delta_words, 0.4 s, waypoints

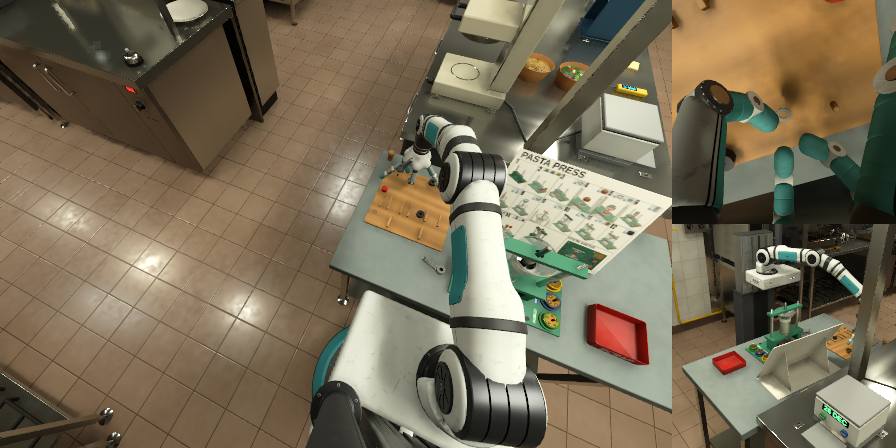R 298 850 672, 0 100 -1, 21 1 98, 26, tips 0 -21 133, 112 -36 130, 13 17 132, -12 17 132, -112 -37 130. Base. Camera 889, 0 88 47, 100 0 0

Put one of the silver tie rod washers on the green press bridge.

R right 1 down 34 tipaway 0 close 1t500500500i502499499m500500500r500500500l500500500 B500500500
